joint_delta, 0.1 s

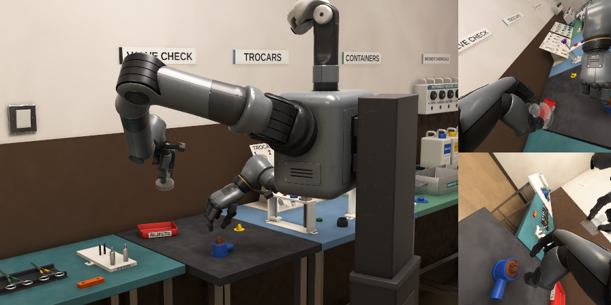R joints 18 66 -58 134 16 -40 13, 448 -93 97, 37 -6 -93, 41 90 11, 20, tips 17 21 124, 26 71 125, 6 44 75, -13 40 66. L joints 103 70 -118 112 -11 6 99, 554 23 264, 24 -21 -95, -37 88 -28, 24, tips 17 -27 123, 25 -67 124, 6 -68 124, -13 -42 56. Torso joints 761. Base. Camera -494 1283 574, 54 -83 -15, -84 -54 -1

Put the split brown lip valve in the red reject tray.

R524497494507546461510500t500501500i500499500m500500500r500500499 L500500500500500500500485t504474491i499513496m500513495r500500500 B500500500
